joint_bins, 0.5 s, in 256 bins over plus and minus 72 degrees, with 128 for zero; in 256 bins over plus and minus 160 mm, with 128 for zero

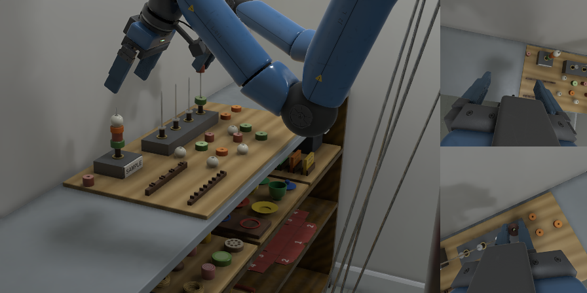R joints 30 11 99 2 -75 -3, 558 -481 189, 51 -26 -82, -45 -89 0, 22. L joints -12 13 122 0 -105 0, 549 118 308, 49 -10 -87, -21 -98 0, 94. Torso joints 803. Base. Camera 108 1289 651, 20 -91 -36, -97 -22 2

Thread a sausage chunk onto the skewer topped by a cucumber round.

128 126 113 128 145 127 56 128 128 128 128 128 128 255 128 128 128 128
